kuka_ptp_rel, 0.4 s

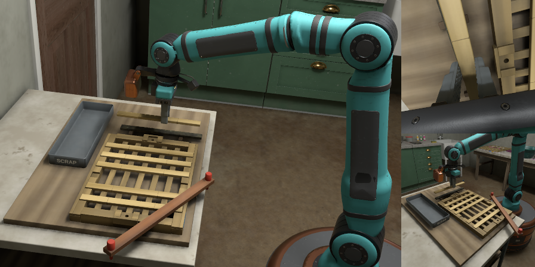R joints 24 7 104 0 69 -18, 651 -260 846, 0 -1 -100, 10 99 -1, 21. Camera 585 1082 1621, -3 -85 -52, -100 -1 8

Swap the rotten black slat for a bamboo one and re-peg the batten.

PTP_REL {A1 -8.21, A2 -1.74, A3 2.08, A4 -0.02, A5 -0.30, A6 8.22}
GRIP(0.0)
